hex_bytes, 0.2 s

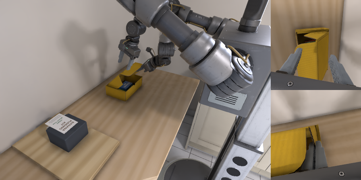R 28 494 995, -72 57 38, 45 -3 89, 2. L -49 384 836, -28 95 15, -68 -31 66, 60. Base. Camera 1517, 1 55 83, 100 -3 0

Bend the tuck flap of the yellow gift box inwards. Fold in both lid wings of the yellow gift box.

800800800800800800FFF68088288F8967CD5F774D800800800
